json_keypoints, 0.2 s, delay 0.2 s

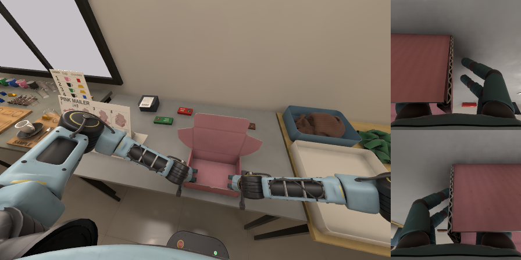R 403 -138 828, 40 0 -92, -1 100 0, 5, tips 19 -12 128, 19 10 127, -19 9 127, -19 -11 128. L 402 116 825, 38 1 -92, -3 100 0, 34, tips 19 17 129, 19 -33 131, -19 -34 131, -19 17 129. Base. Camera 131 14 1483, 65 12 -75, 19 -98 0
{"right": {"points": [355.4, -137.6, 938.1, 402.9, -150.4, 827.9, 402.8, -125.0, 827.9], "thumb": [18.6, -12.0, 128.2], "index": [18.6, 9.6, 127.5], "middle": [-18.6, 8.9, 126.6], "ring": [-18.6, -11.4, 127.7]}, "left": {"points": [355.9, 114.6, 936.1, 400.9, 143.4, 825.3, 402.3, 89.2, 825.1], "thumb": [18.8, 17.2, 129.3], "index": [18.6, -33.1, 130.5], "middle": [-18.6, -33.9, 130.5], "ring": [-18.6, 16.8, 129.2]}, "base": [0.0, 0.0, 0.000]}

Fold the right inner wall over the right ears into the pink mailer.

{"right": {"points": [355.1, -137.8, 938.3, 402.7, -147.6, 828.2, 402.6, -127.6, 828.1], "thumb": [18.6, -11.1, 128.3], "index": [18.6, 6.7, 126.6], "middle": [-18.6, -2.1, 120.6], "ring": [-18.6, -4.6, 125.8]}, "left": {"points": [339.0, 107.0, 976.0, 384.0, 135.5, 865.2, 385.4, 82.0, 865.0], "thumb": [18.8, 21.3, 130.9], "index": [18.6, -26.2, 130.9], "middle": [-18.6, -22.2, 131.0], "ring": [-18.6, 22.1, 130.7]}, "base": [0.1, 0.0, 0.000]}
